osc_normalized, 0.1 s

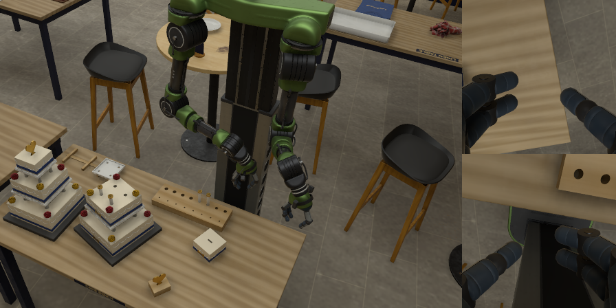R 135 103 887, -1 0 -100, 27 -96 0, 30, tips 0 -24 146, 12 23 146, -12 22 147. L 350 389 1032, 0 0 -100, 31 95 0, 38, tips 0 28 145, 12 -27 146, -12 -27 147. Base. Camera 1471 528 2293, -70 -26 -66, -41 91 7

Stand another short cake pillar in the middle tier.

[-0.008, 0.006, -0.002, 0.000, 0.000, 0.000, 0.54, 0.000, 0.000, 0.000, 0.000, 0.000, 0.000, 0.000, 0.000, 0.000, -0.005, 0.007, -0.001, 0.000, 0.000, 0.000, 0.40, 0.000, 0.000, 0.000, 0.000, 0.000, 0.000, 0.000, 0.000, 0.000, 0.012, -0.019, -0.015]
